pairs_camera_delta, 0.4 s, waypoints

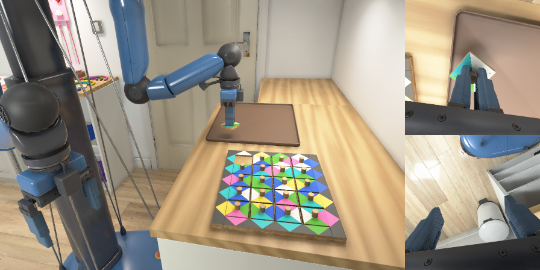R -248 158 493, 5 90 44, 48 -41 77, 94. L 97 -49 917, 5 89 45, 23 -45 86, 12. Base. Camera 430, -5 -90 -44

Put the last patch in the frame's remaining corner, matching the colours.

R: position x=+0 y=+0 z=+0 | L: position x=+13 y=+38 z=-80 rotation rx=+1.0 ry=+27.1 rz=+13.3 grip=-6 | base forward=+0 left=+0 turn_left=+0.0
